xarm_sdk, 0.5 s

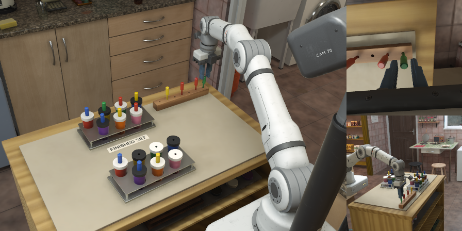R 753 -226 1003, 1 0 -100, 2 -100 0, 23. Base. Camera -305 631 1815, 66 -44 -61, -53 -85 5
arm.set_servo_cartesian([752.8, -226.0, 1003.1, 179.8, -0.7, 1.0])
arm.set_gripper_position(175)
base.move(0.0, 0.0, 0.0)

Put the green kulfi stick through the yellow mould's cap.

arm.set_servo_cartesian([753.4, -224.8, 989.2, 179.8, -0.7, 1.0])
arm.set_gripper_position(0)
